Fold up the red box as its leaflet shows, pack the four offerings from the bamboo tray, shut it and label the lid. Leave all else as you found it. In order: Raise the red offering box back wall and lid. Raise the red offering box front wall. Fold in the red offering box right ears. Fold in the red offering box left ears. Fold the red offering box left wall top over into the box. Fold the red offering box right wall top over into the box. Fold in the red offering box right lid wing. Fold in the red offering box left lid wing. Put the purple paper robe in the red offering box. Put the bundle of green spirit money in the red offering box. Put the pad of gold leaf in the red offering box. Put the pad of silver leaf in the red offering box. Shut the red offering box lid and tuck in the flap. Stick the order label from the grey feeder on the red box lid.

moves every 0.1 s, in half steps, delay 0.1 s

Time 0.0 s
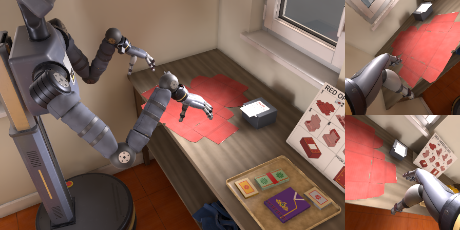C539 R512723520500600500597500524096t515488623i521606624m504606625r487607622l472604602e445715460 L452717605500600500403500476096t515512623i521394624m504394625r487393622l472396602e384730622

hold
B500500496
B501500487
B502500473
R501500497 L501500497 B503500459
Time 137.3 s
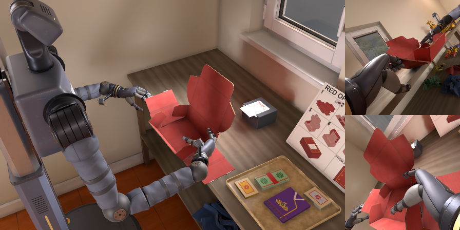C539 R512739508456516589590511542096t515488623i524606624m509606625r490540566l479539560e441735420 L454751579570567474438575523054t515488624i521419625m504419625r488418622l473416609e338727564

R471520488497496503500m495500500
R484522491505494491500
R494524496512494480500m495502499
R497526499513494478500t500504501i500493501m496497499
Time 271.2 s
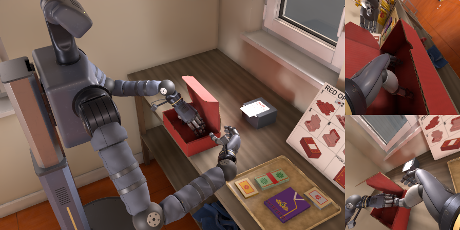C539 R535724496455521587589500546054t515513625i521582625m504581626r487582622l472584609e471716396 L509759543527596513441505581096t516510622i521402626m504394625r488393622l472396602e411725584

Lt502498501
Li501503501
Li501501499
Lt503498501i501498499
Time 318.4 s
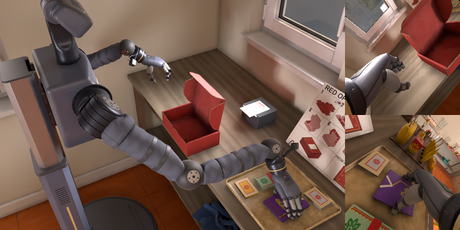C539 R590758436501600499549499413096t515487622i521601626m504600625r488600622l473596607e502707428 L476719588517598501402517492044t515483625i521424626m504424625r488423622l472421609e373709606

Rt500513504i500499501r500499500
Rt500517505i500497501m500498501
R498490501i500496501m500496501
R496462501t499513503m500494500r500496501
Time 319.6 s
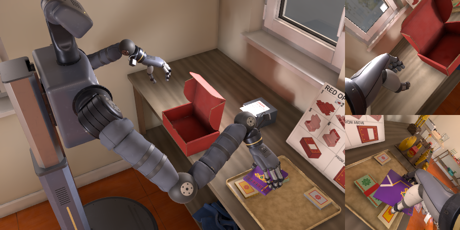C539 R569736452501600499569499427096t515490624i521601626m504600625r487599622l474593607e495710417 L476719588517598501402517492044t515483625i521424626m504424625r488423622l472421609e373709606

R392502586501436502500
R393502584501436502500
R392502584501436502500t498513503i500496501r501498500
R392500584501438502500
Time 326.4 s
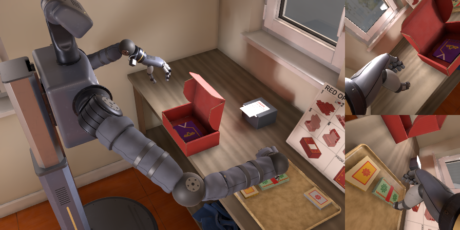C539 R581746465542588521465494593076t515502625i521592626m504592625r488593621l473593608e501691401 L476719588517598501402517492044t515483625i521424626m504424625r488423622l472421609e373709606

R505506496
hold
hold
R504528499
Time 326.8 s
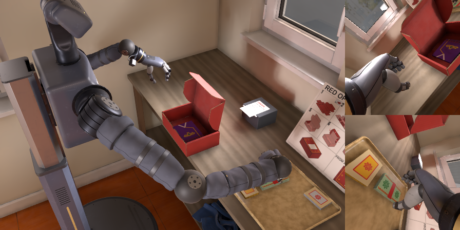C539 R583748464543588521465495594076t515502625i521592626m504592625r488593621l473593608e502692405 L476719588517598501402517492044t515483625i521424626m504424625r488423622l472421609e373709606

R506552498
R502552499
R500534500t500503500i500498500m500496500r500496500l500495501
R500518500t500504500i500497500m500495500r500495500
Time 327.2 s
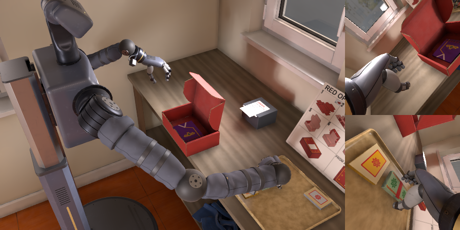C539 R584757464542588520465495594076t515502625i521592626m504592625r488593621l473592608e503695408 L476719588517598501402517492044t515483625i521424626m504424625r488423622l472421609e373709606

Rm500495500r500495500l500495501
Rt501504500i500497500m500495500r500495500l499499499
R500502500500500500500t501504500i500497500m500495500r500495500l499501499
Ri501497500m500495500r500495500l499503498
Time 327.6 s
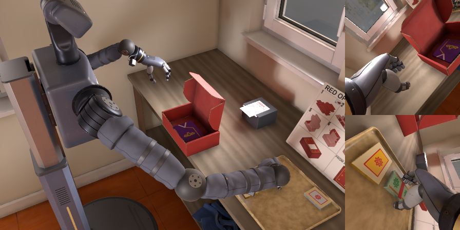C539 R584758464543588520466495594069t514504624i520589626m504586625r488586621l474583611e503696409 L476719588517598501402517492044t515483625i521424626m504424625r488423622l472421609e373709606

Rt501505500i501497500m500495500r500495500
R500502500t501505500i500497500m500495500r500495500l499504498
Rt501505500i500496500m500495500r500495500l499508498
Rt501505500m500495500r499495500
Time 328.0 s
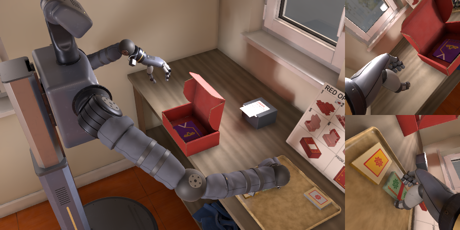C539 R584758464543588520465495594061t514507624i521586626m504580625r488580621l474583611e502696409 L476719588517598501402517492044t515483625i521424626m504424625r488423622l472421609e373709606

Rt501506500i500496500m500498500r499495500
Rt501501500i500496500m500501500r500495500
Ri500496500r500495500
Ri500495500r500495500
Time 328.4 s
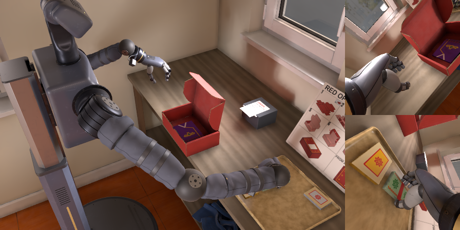C539 R584758464543588520465495594058t514508624i521583626m504580626r487574621l473590609e502696409 L476719588517598501402517492044t515483625i521424626m504424625r488423622l472421609e373709606

Rm500499500r500495500
Ri501496500r500495500
Ri501495500r500495500
Rr500495500
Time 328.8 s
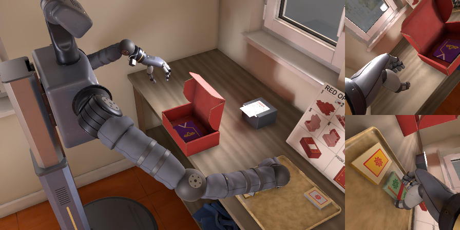C539 R584758464543588520465495594057t514508624i521581626m504580626r487568621l473590609e502696409 L476719588517598501402517492044t515483625i521424626m504424625r488423622l472421609e373709606

Ri500495500r500495500
Ri500495500r500495500
Rt501504500i500498499r500509500
Rt501509500i500497499m500498499
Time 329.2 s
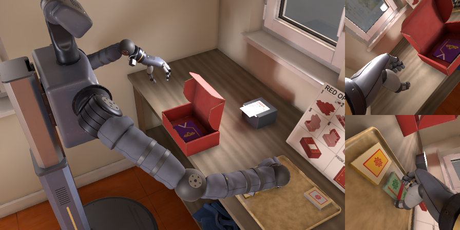C539 R583758464543588521465495594056t514508624i521579626m504579626r488562622l473590609e503696409 L476719588517598501402517492044t515483625i521424626m504424625r488423622l472421609e373709606

Rt501514499i500495499m500497499
Ri500494499
R500498500t502513499i500492499m500495499
R496474501r500499500
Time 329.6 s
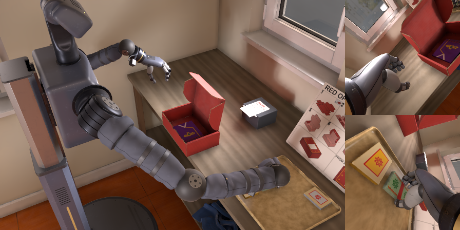C539 R584758464543588520466495594054t514511624i521579625m504579625r488573622l473590609e502696409 L476719588517598501402517492044t515483625i521424626m504424625r488423622l472421609e373709606

R492446501e497474467
R473426507e487464447
R449422514
R426430521500498500500
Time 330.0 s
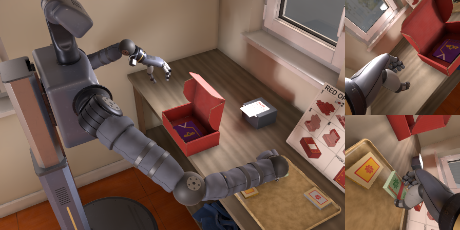C539 R579746465543588520466496594053t515510624i521579625m504578625r488572622l473590609e501692403 L476719588517598501402517492044t515483625i521424626m504424625r488423622l472421609e373709606

R413444526500496500500
R397468533500492500500
R386488537501490502500
R382498543501490502500
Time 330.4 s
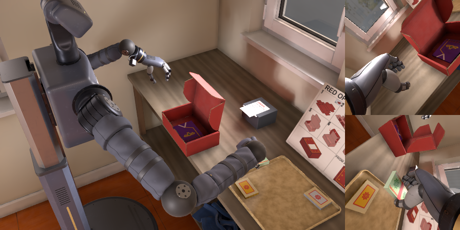C539 R559737471543588521462496593053t515510624i521579625m504577625r488572622l473590609e494684389 L476719588517598501402517492044t515483625i521424626m504424625r488423622l472421609e373709606

R385500551500492500500
R391502561t500512499m501498500e493488488
R396502570
R401500576503498501500
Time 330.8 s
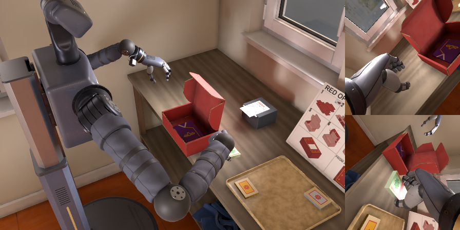C539 R535737483542588522458497591052t515511624i521579625m504577625r488572622l473590609e490681383 L476719588517598501402517492044t515483625i521424626m504424625r488423622l472421609e373709606

R403500580
R409500584
R418500587
R436500588
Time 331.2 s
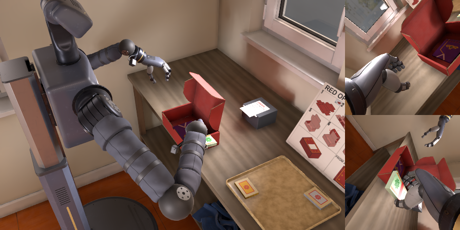C539 R514737500541588524458496590052t514511624i521579625m504577625r488572622l473590609e492689389 L476719588517598501402517492044t515483625i521424626m504424625r488423622l472421609e373709606

R451502588
R466502593
R479502597
R487504598
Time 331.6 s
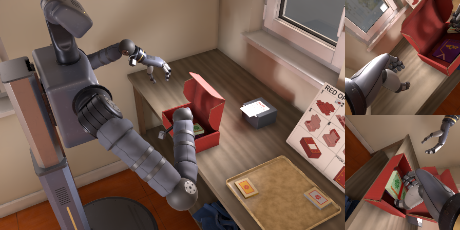C539 R505737520541588523458496591052t514511624i521579625m504577625r488572622l473590609e496703407 L476719588517598501402517492044t515483625i521424626m504424625r488423622l472421609e373709606

R492504592
R495502558
R497500519
hold
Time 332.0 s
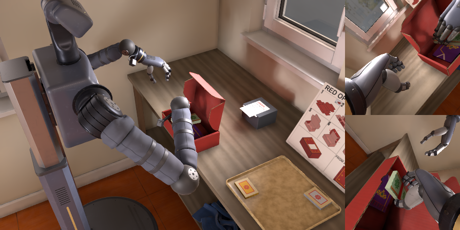C539 R503738536541588523458496591052t514511624i521579625m504577625r488572622l473590609e498711426 L476719588517598501402517492044t515483625i521424626m504424625r488423622l472421609e373709606

hold
hold
hold
R513524506
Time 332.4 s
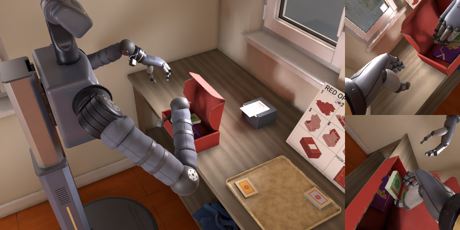C539 R503738536541588524458495590052t514511624i521579625m504577625r488572622l473590609e498711426 L476719588517598501402517492044t515483625i521424626m504424625r488423622l472421609e373709606

R525550509
R520564507499502503500
R508564503
R500552500
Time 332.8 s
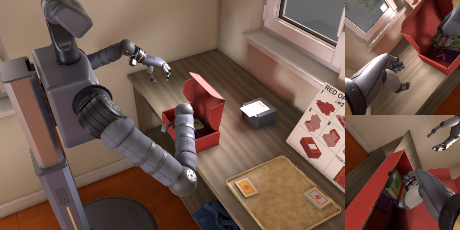C539 R507749537540589523459496591052t514511624i521579625m504577625r488572622l473590609e497712427 L476719588517598501402517492044t515483625i521424626m504424625r488423622l472421609e373709606

R497536499
R500518500
Rt501509500i500494500
Rt500503500i500498500m500499500
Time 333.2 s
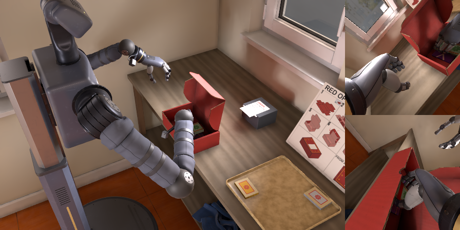C539 R507755537541588523458495591052t514511624i521579625m504577624r488572622l473590609e494715426 L476719588517598501402517492044t515483625i521424626m504424625r488423622l472421609e373709606

Rt500499500i500501500m500501500r500501500l500501500
Rt500498500i500502500m500502501r500503500l500502499
Rt500497500i500503500m500504501r500504500l500504499
R499504498t500496500i500504500m500505501r500505500l500505498
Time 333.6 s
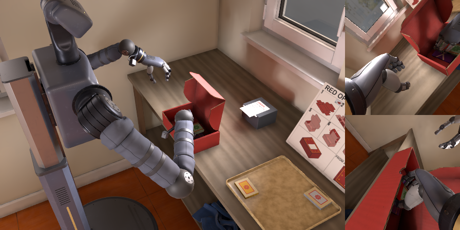C539 R507755537541588523458495591056t514508624i521581625m504578625r488574622l473590609e494715426 L476719588517598501402517492044t515483625i521424626m504424625r488423622l472421609e373709606

Rt501495500i500507500m500509500r500513500
Ri500507500l500501500
Ri500506500m500505500l500498501
Rt502498500i500504500l500495502
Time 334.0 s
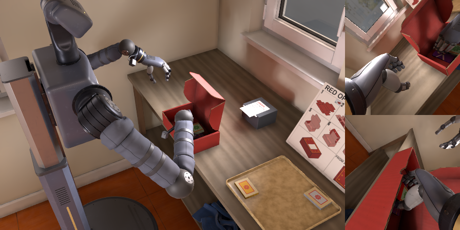C539 R507756537540588523458495591068t514505624i521587625m504587625r488586622l473595607e494715426 L476719588517598501402517492044t515483625i521424626m504424625r488423622l472421609e373709606

R501494497
R500456500t503499500i500501500
R499416496t501501500i500498500
R496414474t500503500
